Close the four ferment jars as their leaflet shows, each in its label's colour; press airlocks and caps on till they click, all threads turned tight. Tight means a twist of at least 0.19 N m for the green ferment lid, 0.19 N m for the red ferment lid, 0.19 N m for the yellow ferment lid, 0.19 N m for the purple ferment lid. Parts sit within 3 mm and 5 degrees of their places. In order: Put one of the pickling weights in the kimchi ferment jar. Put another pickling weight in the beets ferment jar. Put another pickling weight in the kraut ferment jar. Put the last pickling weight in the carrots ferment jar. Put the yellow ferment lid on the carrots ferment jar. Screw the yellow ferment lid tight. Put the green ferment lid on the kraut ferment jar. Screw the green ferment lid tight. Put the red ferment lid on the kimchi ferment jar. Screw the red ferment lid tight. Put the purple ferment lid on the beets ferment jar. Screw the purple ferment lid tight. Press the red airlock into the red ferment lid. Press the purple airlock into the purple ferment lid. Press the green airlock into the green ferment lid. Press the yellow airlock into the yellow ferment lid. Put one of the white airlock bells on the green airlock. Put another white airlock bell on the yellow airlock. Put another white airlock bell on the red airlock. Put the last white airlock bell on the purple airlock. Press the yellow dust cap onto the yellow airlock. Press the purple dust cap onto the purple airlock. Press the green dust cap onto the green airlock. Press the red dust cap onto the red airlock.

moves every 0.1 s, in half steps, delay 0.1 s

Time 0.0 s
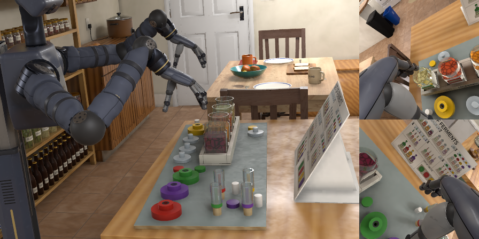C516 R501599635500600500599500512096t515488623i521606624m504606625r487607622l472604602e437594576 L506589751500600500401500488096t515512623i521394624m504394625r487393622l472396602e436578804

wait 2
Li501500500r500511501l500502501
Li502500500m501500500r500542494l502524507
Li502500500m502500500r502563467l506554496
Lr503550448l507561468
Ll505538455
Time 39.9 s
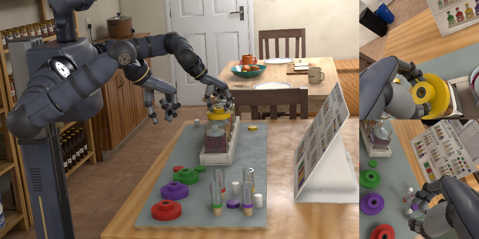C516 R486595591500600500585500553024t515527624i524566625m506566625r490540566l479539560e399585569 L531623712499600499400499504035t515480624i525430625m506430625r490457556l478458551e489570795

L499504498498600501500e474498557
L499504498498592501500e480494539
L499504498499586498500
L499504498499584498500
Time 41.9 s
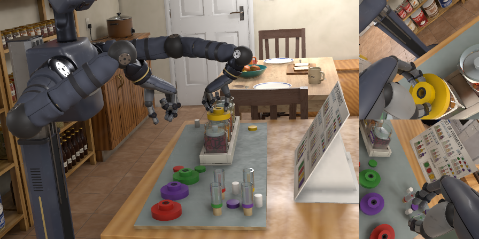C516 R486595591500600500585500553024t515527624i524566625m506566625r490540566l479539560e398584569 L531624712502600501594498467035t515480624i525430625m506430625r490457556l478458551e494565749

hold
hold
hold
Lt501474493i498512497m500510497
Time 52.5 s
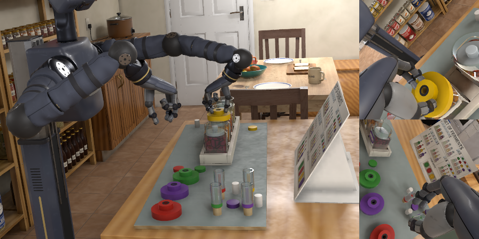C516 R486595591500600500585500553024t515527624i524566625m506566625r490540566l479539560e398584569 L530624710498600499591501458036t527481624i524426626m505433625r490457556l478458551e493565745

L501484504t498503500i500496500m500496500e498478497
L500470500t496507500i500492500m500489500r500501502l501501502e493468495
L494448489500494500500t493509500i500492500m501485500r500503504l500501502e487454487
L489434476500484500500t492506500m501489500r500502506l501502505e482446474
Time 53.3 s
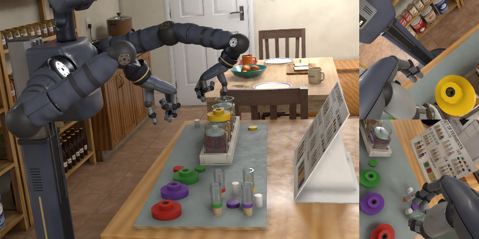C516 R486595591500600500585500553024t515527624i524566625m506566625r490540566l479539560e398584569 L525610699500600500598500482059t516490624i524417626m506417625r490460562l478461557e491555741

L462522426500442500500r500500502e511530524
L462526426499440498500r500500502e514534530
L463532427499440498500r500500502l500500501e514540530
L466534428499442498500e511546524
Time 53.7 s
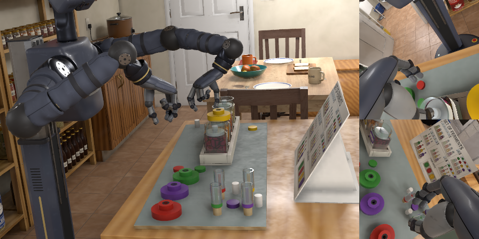C516 R486595591500600500585500553024t515527624i524566625m506566625r490540566l479539560e398584569 L516615683501600500597500525058t516490624i524417626m506417625r490460565l479461559e493562746

L466536428497442500500t499500500e507532522
L464538429497442500500
L464540429499442498500
L464540429499442498500
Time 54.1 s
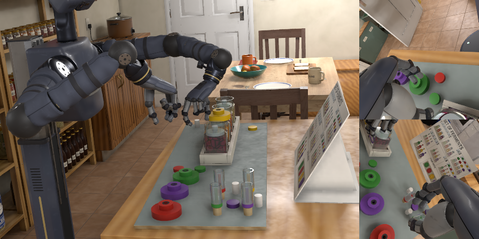C516 R486595591500600500585500553024t515527624i524566625m506566625r490540566l479539560e398584569 L509623667501600500578499563058t515490624i524417626m506417625r490460566l479461560e494567748

L465542431497440500500e501500494
L467548432497440500500e497492487
L467552436499442498500
L469558438499446498500e492500471
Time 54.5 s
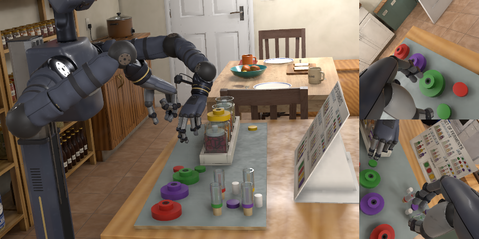C516 R486595591500600500585500553024t515527624i524566625m506566625r490540566l479539560e398584569 L502633652500600501543499590058t515490624i524417626m506417625r490460566l479461560e493566745

L472564446499456498500e493524465
L476568457499470498500e494542469
L489554476497484500500
L495536491
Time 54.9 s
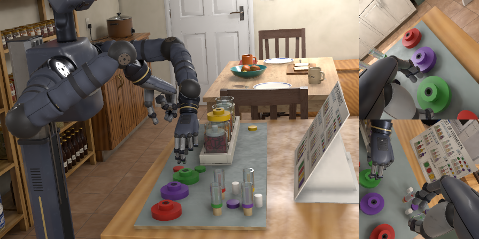C516 R486595591500600500585500553024t515527624i524566625m506566625r490540566l479539560e398584569 L496646642500600501516499599058t515490624i524417626m506417625r490460566l479461560e492572738

L499518498
hold
hold
hold
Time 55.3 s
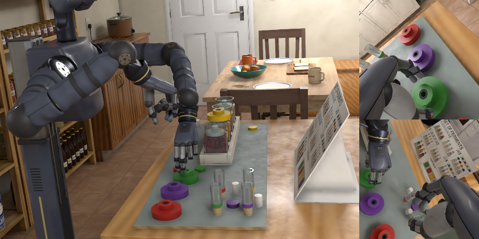C516 R486595591500600500585500553024t515527624i524566625m506566625r490540566l479539560e398584569 L496649641500600500515500599058t515490624i524417626m506417625r490460566l479461560e492574738

R499512496t500491500i500509500m500509500 L506516498500498500500t500495500i500505500m500505500e499524498
R498530491t500483500i500517500m500517500 L509530495499496498500e498546501
R495550484e449442497 L506528495t500495500i500505500m500505500e497540500
R494566479e437384501 L503514498t500496500i500505500m500505500e497520500
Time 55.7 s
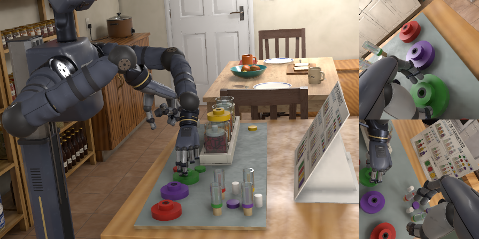C516 R486601589500600501585500553052t515513625i524581625m506581625r490540566l479539560e393579569 L498654640501600500513500599049t515485624i524421626m506422626r490460566l479461560e492581738

R494580477500502500500e455388505 L500504500t500496500i500506500m500505500e500510503
R493600472 Lt500496500i500506500m500505500
R496618472500504500500 Lt500496500i500506500m500505500
R497626474 Lt500500501i500506500m500506500
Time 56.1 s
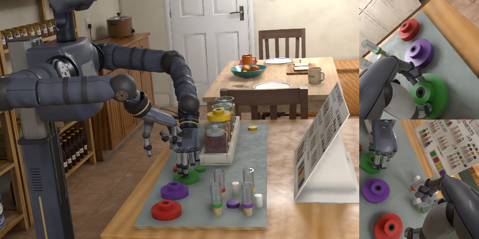C516 R485622584499600501586500551058t515510624i524583625m506583625r490540566l479539560e387565569 L498655640501600500513500599039t515482624i524428626m506427626r490460566l479461560e492582738

R495620481499502498500 Lt500496499i500503499m500502499
R495604491 Lt501488498i499504499m500503498r500500497l500499498
R498580497 L500494503t501481496i499506498m500505498l501500497
R500552500 L498478501t501483497m500506498r500500497l501499497e502500506
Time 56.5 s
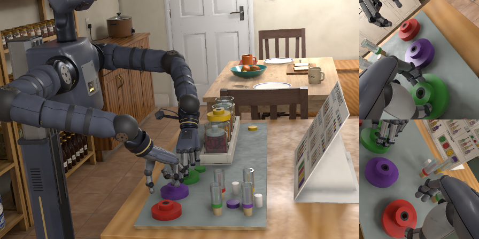C516 R484645581500600501586500551058t515510624i524583625m506583625r490540566l479539560e389574569 L498654640501600500513500599037t515481624i524429626m506428625r490460564l479461558e492582739

R500530500 L500454503500494500500i499509498m500508498r500500497l501499497e505498516
L503424510501482502500t501484497r500500497e510482528
L509404524500468500500r500500497l500500498e515448542
L511404537500454500500r500500497l500500498e513414546
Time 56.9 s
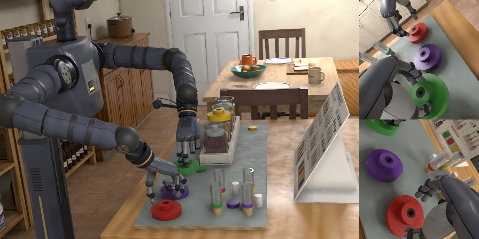C516 R484649581500600500586500551058t515510624i524583625m506583625r490540566l479539560e390576569 L499640643501600500500500600036t515480624i524429625m506428625r490460560l479460555e494576745

L514418547500444500500e507408548
L518430552500440500500r500499498l500499498e502420547
L518448558500440500500e498436545
L521456562498440501500e495446542
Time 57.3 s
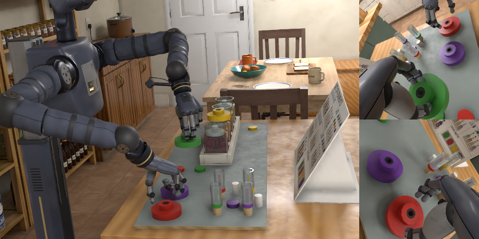C516 R484649581500600500586500551058t515510624i524583625m506583625r490540566l479539560e390576569 L502624654502600500459500591036t515480624i524429625m506428625r490459558l479459552e494559755

L524462565500438503500r499499499l500499499
L525470570501438502500
L524476573500440500500
L526482574500440500500t502484497r500499499l500500499e492472532
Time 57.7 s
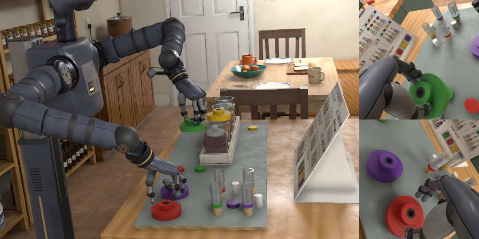C516 R484649581500600500586500551058t515510624i524583625m506583625r490540566l479539560e390576569 L507617669501600499423501564036t515480624i524429625m506428625r490458557l478458551e493552764

R500500500 L527486576501440502500
L525490577501440502500
L525492577501440502500
L527492576501438502500e493484521
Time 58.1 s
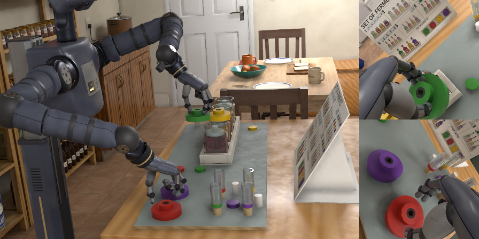C516 R484649581500600500586500551058t515510624i524583625m506583625r490540566l479539560e390576569 L513615685501600499403501524036t515480624i524429625m506428625r490458556l478458551e491548771

L527492576501438502500e492482516
L525492577501440502500
L525492577501440502500
L525490577501438502500e494490515
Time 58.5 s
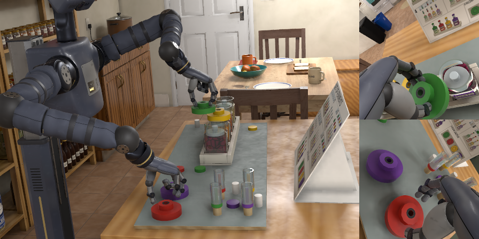C516 R484649581500600500586500551058t515510624i524583625m506583625r490540566l479539560e390576569 L518613702501600499402501479036t515480624i524429625m506428625r490458556l478458551e490545776

L527492576501438502500e490480510
L527492576501440502500e493488513
L527490576501440502500e495496517
L525492577501440502500e496500518
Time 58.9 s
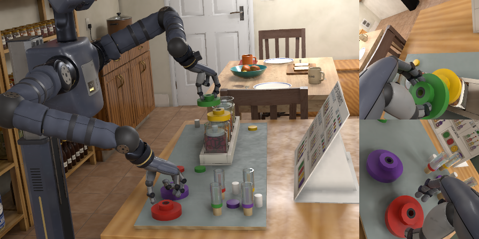C516 R484649581500600500586500551058t515510624i524583625m506583625r490540566l479539560e390576569 L524610718501600500422501438036t515480624i524429625m506428625r490458556l478458551e488543780

L527492576501440502500e496502518
L527490576501440502500e497502515
L527490576500440500500e492486512
L527492576500440500500e490484510
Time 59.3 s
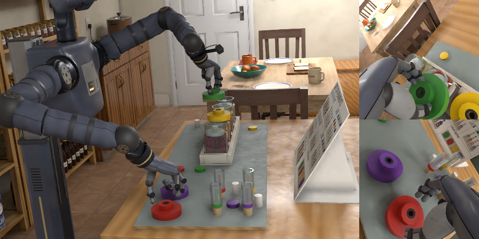C516 R484649581500600500586500551058t515510624i524583625m506583625r490540566l479539560e390576569 L530609735501600500457500410036t515480624i524429625m506428625r490458556l478458551e487542784

L527492576500440500500e496498514
L525496577500440500500e500510516
L527500583500442500500
L531506590500442500500
